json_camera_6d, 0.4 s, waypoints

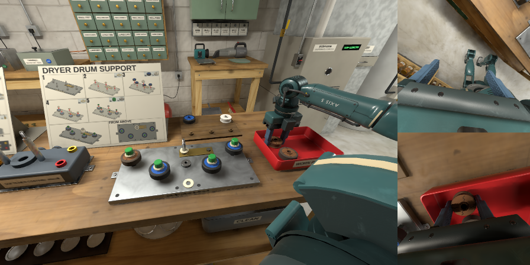R 287 34 595, 0 83 56, 99 -9 14, 51. L -385 81 25, 0 83 56, 80 -33 50, 110. Base. Head -37 34. Camera 383, 0 -83 -56
{"right": {"position": [0.287, 0.034, 0.595], "rotation": [-0.170, -0.552, 0.816, 0.985, -0.095, 0.141], "gripper": 0.051}, "left": {"position": [-0.385, 0.081, 0.025], "rotation": [-0.597, -0.450, 0.664, 0.802, -0.332, 0.497], "gripper": 0.110}, "base": [0.000, 0.000, 0.000], "head": [-0.640, 0.600]}

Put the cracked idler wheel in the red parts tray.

{"right": {"position": [0.287, 0.034, 0.595], "rotation": [-0.160, -0.550, 0.820, 0.987, -0.091, 0.132], "gripper": 0.041}, "left": {"position": [-0.384, 0.081, 0.026], "rotation": [-0.597, -0.453, 0.662, 0.802, -0.337, 0.493], "gripper": 0.110}, "base": [0.000, 0.000, 0.000], "head": [-0.638, 0.600]}
